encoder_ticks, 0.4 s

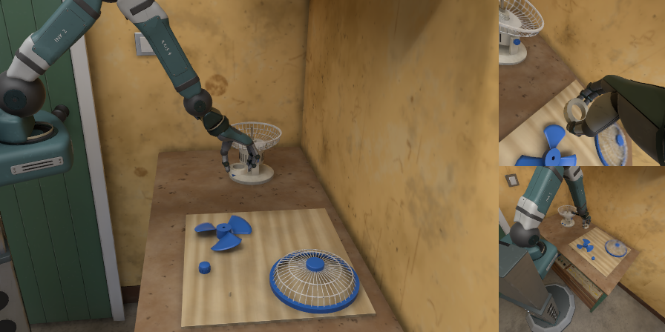R joints 17 37 117 -11 -1, 577 -142 199, -1 0 -100, 96 -28 0, 45, tips 15 17 124, 25 77 125, 6 76 125. Torso joints 778. Base. Camera -33 -1189 777, 47 77 -43, 85 -52 1
2241,2469,3378,1927,2042,45,15,17,124,25,77,125,6,76,125,778,0,0,2048

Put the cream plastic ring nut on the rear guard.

2104,2509,3221,2044,2049,30,16,36,120,23,66,123,7,67,122,778,0,0,2048
